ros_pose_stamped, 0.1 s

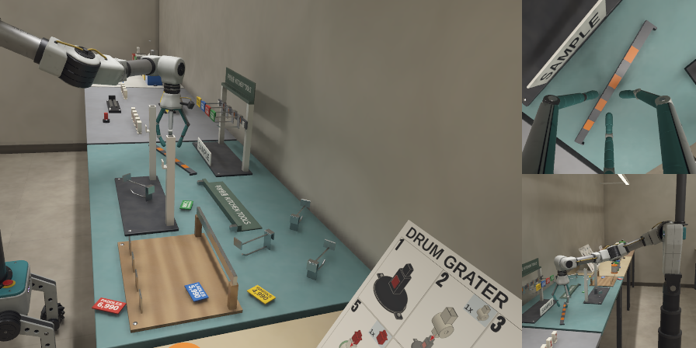R 686 -33 57, 0 0 -100, -96 -26 0, 48, tips 0 -31 200, 26 15 199, -26 15 200. Base. Camera 369 -1596 589, 38 85 -37, 92 -38 9
pose: {position: {x: 0.6856, y: -0.0334, z: 0.0566}, orientation: {x: 0.795, y: -0.607, z: -0.001, w: 0.001}}
gripper: {position: 0.0480}
thumb: {thumb_x: 0.0000, thumb_y: -0.0307, thumb_z: 0.1999}
index: {index_x: 0.0259, index_y: 0.0148, index_z: 0.1993}
middle: {middle_x: -0.0263, middle_y: 0.0155, middle_z: 0.1996}
base: {forward: 0.0000, left: 0.0000, turn_left: 0.000}

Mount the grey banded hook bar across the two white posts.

pose: {position: {x: 0.6849, y: -0.0335, z: 0.0512}, orientation: {x: 0.795, y: -0.607, z: -0.001, w: 0.001}}
gripper: {position: 0.0476}
index: {index_x: 0.0260, index_y: 0.0148, index_z: 0.1992}
middle: {middle_x: -0.0264, middle_y: 0.0156, middle_z: 0.1995}
base: {forward: 0.0001, left: -0.0001, turn_left: 0.000}
